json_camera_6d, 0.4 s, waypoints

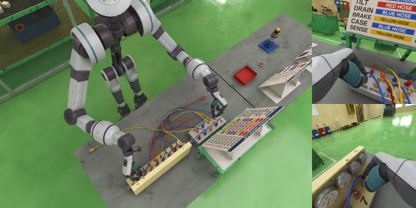R -106 454 1442, 54 62 57, -55 77 -33, 0, tips 22 46 152, 25 70 153, 9 55 84. L 426 75 1644, -24 87 42, -94 -33 13, 0, tips 22 -45 152, 25 -69 154, 9 -54 84. Base. Camera 1580, 0 -48 -88
{"right": {"position": [-0.106, 0.454, 1.442], "rotation": [0.638, 0.134, -0.758, -0.549, 0.770, -0.326], "gripper": 0.000, "thumb": [0.022, 0.046, 0.152], "index": [0.025, 0.070, 0.153], "middle": [0.009, 0.055, 0.084]}, "left": {"position": [0.426, 0.075, 1.644], "rotation": [-0.256, 0.363, -0.896, -0.935, -0.327, 0.134], "gripper": 0.000, "thumb": [0.022, -0.045, 0.152], "index": [0.025, -0.069, 0.154], "middle": [0.009, -0.054, 0.084]}, "base": [0.000, 0.000, 0.000]}

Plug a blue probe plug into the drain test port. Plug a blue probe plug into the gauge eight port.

{"right": {"position": [-0.106, 0.468, 1.467], "rotation": [0.639, 0.136, -0.757, -0.549, 0.770, -0.325], "gripper": 0.000, "thumb": [0.023, 0.064, 0.145], "index": [0.028, 0.051, 0.147], "middle": [0.009, 0.055, 0.079]}, "left": {"position": [0.427, 0.089, 1.670], "rotation": [-0.255, 0.365, -0.896, -0.935, -0.328, 0.133], "gripper": 0.000, "thumb": [0.023, -0.063, 0.146], "index": [0.028, -0.051, 0.147], "middle": [0.009, -0.055, 0.080]}, "base": [0.000, 0.000, 0.000]}
